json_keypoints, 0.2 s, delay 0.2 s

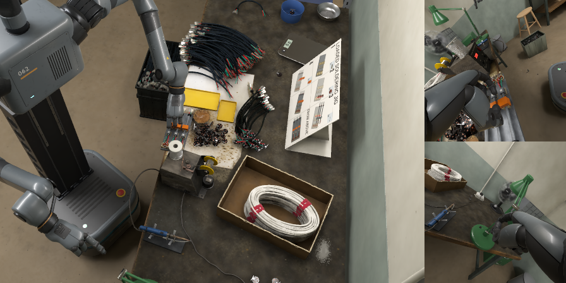R 517 -263 957, 26 5 -96, 95 19 26, 0, tips 35 77 94, 30 110 121, 6 40 64, -13 37 60. L 315 348 799, 1 0 -100, -64 77 -1, 11, tips 18 -27 107, 26 -66 109, 6 -44 75, -13 -40 67. Base. Camera 1079 -409 2322, -32 44 -84, 76 64 4
{"right": {"points": [486.0, -269.3, 1072.4, 507.5, -264.9, 953.9, 526.4, -261.1, 959.2], "thumb": [35.5, 77.3, 94.4], "index": [29.5, 110.0, 120.5], "middle": [5.6, 40.3, 64.4], "ring": [-13.0, 37.4, 59.6]}, "left": {"points": [314.3, 347.9, 919.1, 305.3, 359.5, 799.0, 325.3, 335.5, 799.2], "thumb": [17.6, -27.0, 107.4], "index": [25.7, -65.7, 109.1], "middle": [5.6, -43.9, 75.4], "ring": [-13.1, -40.0, 67.1]}, "base": [0.0, 0.0, 0.000]}

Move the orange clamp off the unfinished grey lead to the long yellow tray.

{"right": {"points": [486.2, -269.4, 1072.2, 507.7, -265.0, 953.8, 526.6, -261.3, 959.1], "thumb": [35.2, 77.5, 94.8], "index": [29.6, 109.9, 120.5], "middle": [5.6, 40.7, 64.7], "ring": [-12.8, 37.1, 59.6]}, "left": {"points": [314.8, 344.4, 894.3, 305.7, 356.0, 774.2, 325.8, 331.9, 774.5], "thumb": [17.6, -26.9, 107.4], "index": [25.5, -65.9, 108.4], "middle": [5.6, -43.9, 75.5], "ring": [-13.1, -40.0, 67.2]}}
